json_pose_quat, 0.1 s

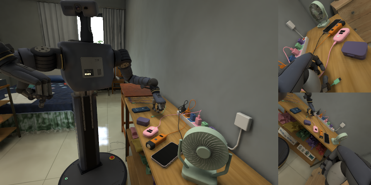R 401 -270 274, 0 0 -100, 29 96 0, 0, tips 21 44 80, 17 48 124, 7 44 74, -10 40 66, -23 39 60. L 282 374 40, 3 -10 -99, -99 16 -4, 6, tips 18 -32 107, 18 -62 108, 6 -43 74, -10 -40 66, -21 -39 59. Base. Camera 922 -268 442, -77 58 -28, 60 80 3
{"right": {"position": [0.401, -0.270, 0.274], "rotation": [0.001, 0.148, 0.989, 0.001], "gripper": 0.000, "thumb": [0.021, 0.044, 0.080], "index": [0.017, 0.048, 0.124], "middle": [0.007, 0.044, 0.074], "ring": [-0.010, 0.040, 0.066], "little": [-0.023, 0.039, 0.060]}, "left": {"position": [0.282, 0.374, 0.040], "rotation": [0.023, 0.646, -0.762, 0.047], "gripper": 0.006, "thumb": [0.018, -0.032, 0.107], "index": [0.018, -0.062, 0.108], "middle": [0.006, -0.043, 0.074], "ring": [-0.010, -0.040, 0.066], "little": [-0.021, -0.039, 0.059]}, "base": [0.000, 0.000, 0.000]}

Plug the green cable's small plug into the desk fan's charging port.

{"right": {"index": [0.018, 0.048, 0.124]}, "left": {"position": [0.266, 0.382, 0.019], "rotation": [0.027, 0.659, -0.750, 0.044], "index": [0.018, -0.063, 0.108], "ring": [-0.010, -0.041, 0.066]}}
